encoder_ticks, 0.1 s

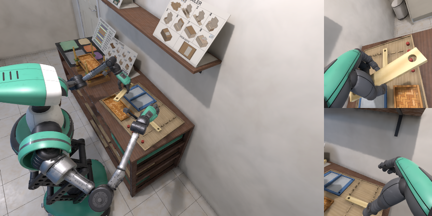R joints 63 51 -45 110 -100 47 -150, 531 -56 393, 10 64 -76, 84 36 41, 96, tips 15 -12 123, 21 106 124, 4 106 125, -13 107 122, -28 104 102. L joints 41 46 -9 112 73 -97 -11, 469 242 310, -2 -1 -100, -71 71 1, 19, tips 15 -23 124, 16 -68 125, 6 -45 63, -10 -43 56, -22 -42 51. Torso joints 300. Base. Camera 264 -722 1191, 33 61 -72, 92 -36 12
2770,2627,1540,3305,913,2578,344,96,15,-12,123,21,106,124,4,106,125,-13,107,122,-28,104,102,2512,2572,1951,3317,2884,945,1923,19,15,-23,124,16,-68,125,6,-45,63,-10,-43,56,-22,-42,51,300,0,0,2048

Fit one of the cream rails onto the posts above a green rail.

2771,2626,1540,3306,910,2579,347,96,15,-12,123,21,106,124,4,106,125,-13,107,122,-28,104,102,2511,2573,1953,3318,2885,945,1923,4,16,-35,121,17,-56,122,6,-45,63,-10,-44,56,-21,-41,51,300,-6,10,2045
